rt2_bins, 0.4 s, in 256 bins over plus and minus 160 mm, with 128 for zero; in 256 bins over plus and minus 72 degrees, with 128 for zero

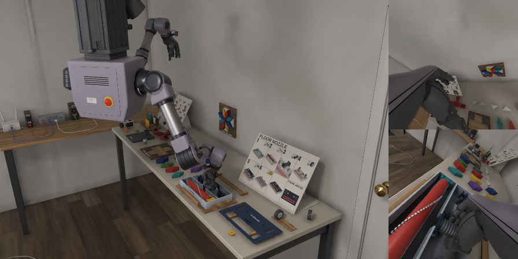R 284 -378 36, -13 -13 -98, 68 71 -18, 33, tips 14 19 124, 22 66 125, 5 67 125, -12 42 56, -28 40 51. L 643 -31 668, 0 0 -100, -100 0 0, 96, tips 15 12 123, 26 -105 124, 5 -106 125, -16 -106 122, -40 -102 103. Base. Camera -1257 -898 967, 87 34 -35, 36 -93 -2

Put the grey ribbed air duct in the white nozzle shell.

0 128 128 138 128 128 128 168 128 131 128 128 127 128 128 128 128 128 128 128 128 128 128 128 128 128 128 128 128 0 128 128 128 128 128 128 128 128 128 128 128 128 128 128 128 128 128 128
